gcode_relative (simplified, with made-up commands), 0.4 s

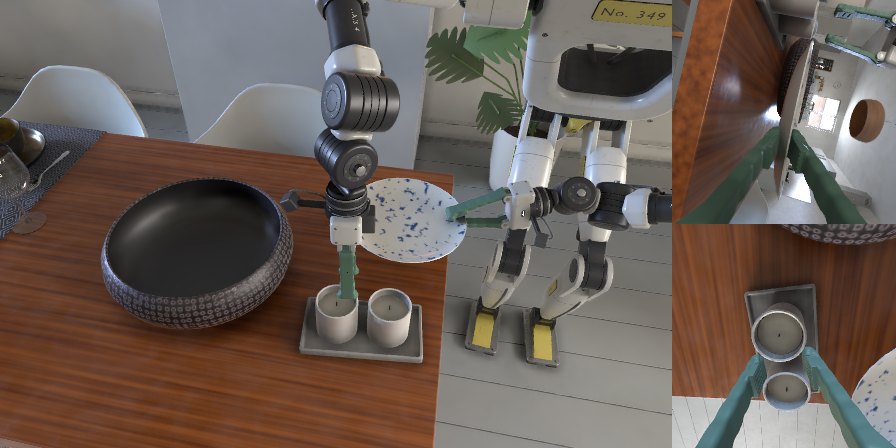R 634 -454 138, 7 4 -100, -98 -21 -8, 44. L 377 -292 94, 32 -93 -16, 9 -14 99, 5. Camera 1215 -319 827, -71 -19 -68, -25 97 -1

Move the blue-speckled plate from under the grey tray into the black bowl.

T1 G91 G1 X-20.1 Y-73.7 Z18.4 A6.6 B-12.3 C8.2 S44.1
T2 G91 G1 X34.3 Y-41.4 Z27.6 A-5.8 B-1.7 C-7.8 S0.0
